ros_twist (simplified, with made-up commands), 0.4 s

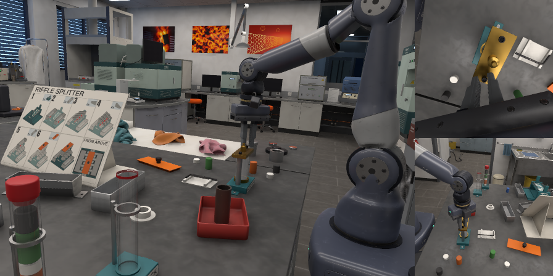R 409 -64 133, 0 0 -100, 73 68 0, 15. Base. Camera 126 781 341, 44 -87 -22, -89 -46 5

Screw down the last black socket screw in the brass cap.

twist: {linear: {x: -0.001, y: 0.000, z: -0.003}, angular: {x: -0.01, y: 0.01, z: 0.85}}
gripper: {position: 0.000}
cmd_vel: {linear: {x: 0.000, y: 0.000}, angular: {z: 0.000}}
